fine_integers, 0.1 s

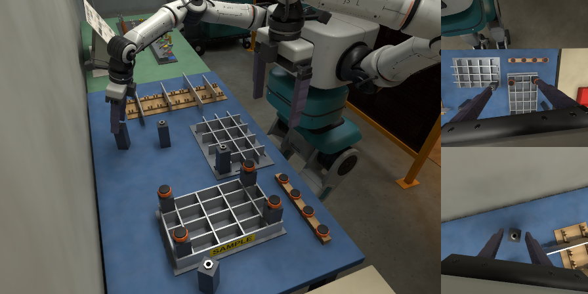R 677 -175 101, 22 -13 -97, -51 -86 0, 60. L 373 235 299, 0 0 -100, 0 100 0, 128. Base. Camera 777 705 687, -37 -67 -64, -87 48 0
67683,-17494,10079,29403,-8039,3832,5995,37267,23485,29878,24,31412,19,12800,0,0,0

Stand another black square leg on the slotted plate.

67680,-17499,7762,29406,-8037,3850,5995,37262,23491,29883,24,31411,20,12800,-10,4,-4
